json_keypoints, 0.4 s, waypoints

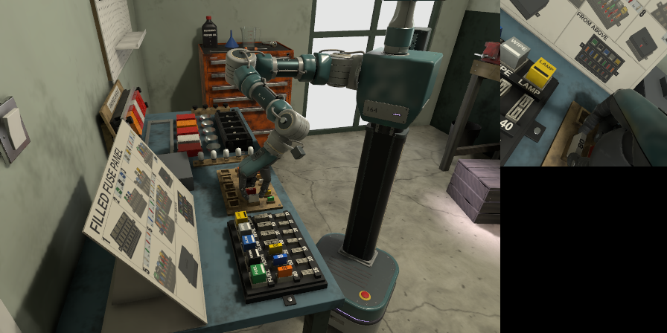R 536 -187 45, 1 -1 -100, 76 -66 1, 13, tips 15 26 124, 15 65 125, 6 44 72, -9 40 64, -21 40 57. Camera 1115 226 556, -70 -51 -51, -59 81 0
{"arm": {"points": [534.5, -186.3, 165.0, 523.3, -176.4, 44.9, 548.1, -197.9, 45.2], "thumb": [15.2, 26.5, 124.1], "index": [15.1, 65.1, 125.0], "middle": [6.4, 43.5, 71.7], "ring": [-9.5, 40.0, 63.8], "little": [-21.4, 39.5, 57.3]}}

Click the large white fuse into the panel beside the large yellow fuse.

{"arm": {"points": [536.2, -184.3, 190.7, 529.8, -178.5, 70.6, 544.9, -191.6, 70.8], "thumb": [17.2, 49.5, 117.0], "index": [19.1, 43.1, 118.0], "middle": [6.5, 43.6, 67.2], "ring": [-9.4, 39.9, 59.3], "little": [-21.0, 39.5, 54.5]}}
